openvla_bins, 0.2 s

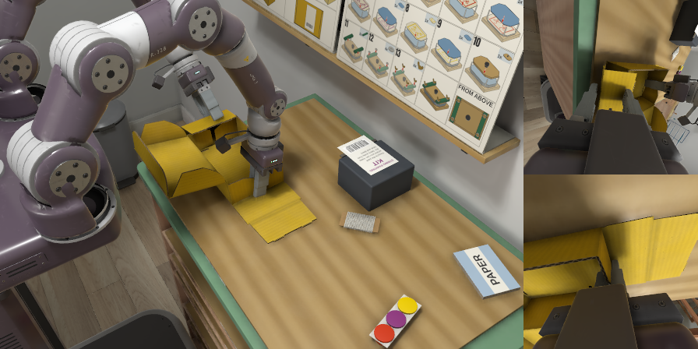R -8 32 1148, -8 80 60, 52 55 -66, 7. L -120 -146 1284, 47 87 15, 35 -3 -94, 48. Base. Camera 814, -6 -74 -67

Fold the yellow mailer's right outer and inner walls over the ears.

128 128 128 128 128 128 1 134 133 118 149 115 140 119 128 128 128
